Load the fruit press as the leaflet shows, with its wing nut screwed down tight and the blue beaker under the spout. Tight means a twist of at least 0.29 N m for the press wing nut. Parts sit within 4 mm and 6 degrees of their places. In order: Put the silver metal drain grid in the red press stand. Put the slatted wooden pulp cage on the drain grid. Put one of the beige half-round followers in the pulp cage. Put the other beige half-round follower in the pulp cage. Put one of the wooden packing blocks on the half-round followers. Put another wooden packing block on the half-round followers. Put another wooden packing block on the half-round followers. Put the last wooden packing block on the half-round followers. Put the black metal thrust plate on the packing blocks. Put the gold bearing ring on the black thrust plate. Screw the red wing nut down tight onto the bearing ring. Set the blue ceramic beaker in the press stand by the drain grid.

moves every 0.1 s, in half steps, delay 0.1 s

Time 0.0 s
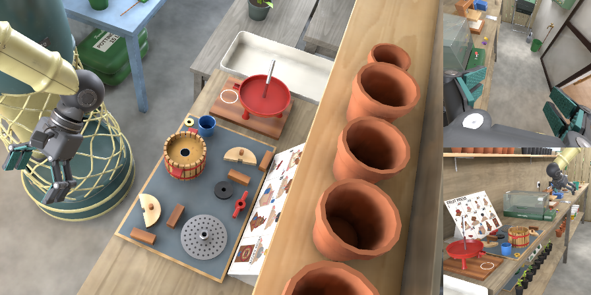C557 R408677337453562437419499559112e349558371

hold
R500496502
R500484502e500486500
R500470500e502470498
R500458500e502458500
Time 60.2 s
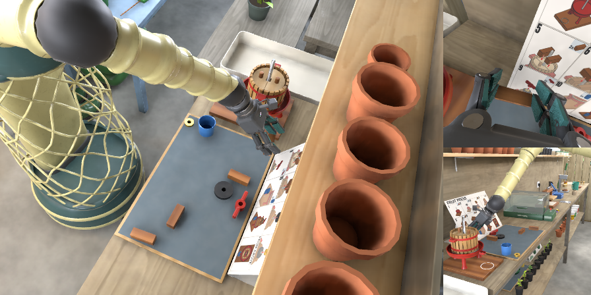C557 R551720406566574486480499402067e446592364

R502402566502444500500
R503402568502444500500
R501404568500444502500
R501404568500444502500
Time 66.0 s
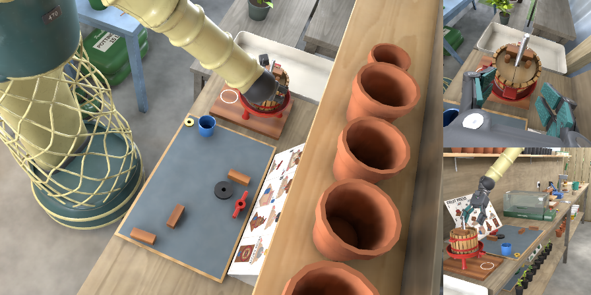C557 R542700431526574562592500462086e445572380

R472552397e486530439
R472554401500502500500e494526460
R473556409498502500500e497528466
R475556415498502500500
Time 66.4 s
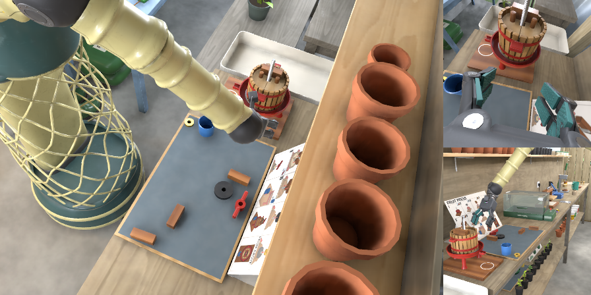C557 R535712409527575561591501460086e442579367

R475558417
R477560423500502500500
R480556435
R486542453498502500500
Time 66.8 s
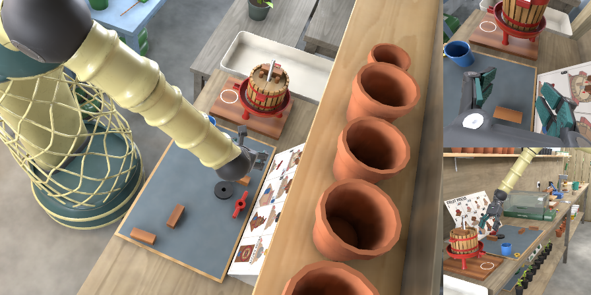C557 R530725390527575561591500458086e440588357

R489530470
R495514486
R498504496
hold
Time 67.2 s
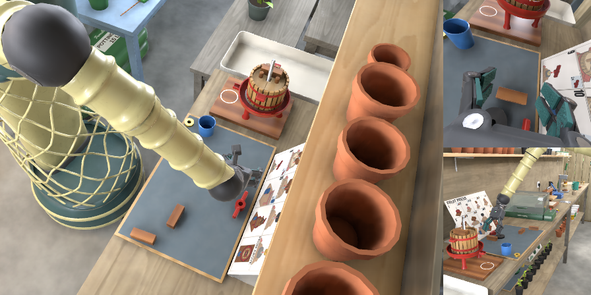C557 R528732383528575560591500458086e440593352

hold
hold
hold
hold
R500514506
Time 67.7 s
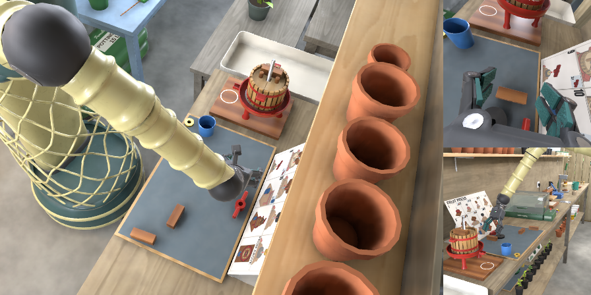C557 R528732383528575560591500458086e440593353

R500526510
R500530508
R502524504
R500516502
